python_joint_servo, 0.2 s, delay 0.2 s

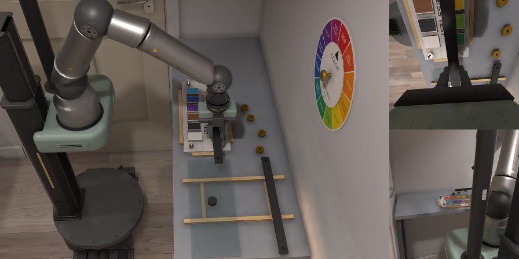R joints 47 27 34 104 -21 53 -93, 506 -178 102, 0 -4 -100, 100 1 0, 24. Torso joints 456. Base. Camera 406 -1027 1103, 3 66 -75, 100 -4 0
arm.servo_j([0.813, 0.480, 0.594, 1.821, -0.375, 0.932, -1.625])
arm.gripper.move(0.024)
torso.move(0.456)
base.move(0.000, 0.000, 0.000)

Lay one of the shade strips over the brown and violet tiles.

arm.servo_j([0.797, 0.291, 0.673, 2.103, -0.249, 0.826, -1.544])
arm.gripper.move(0.014)
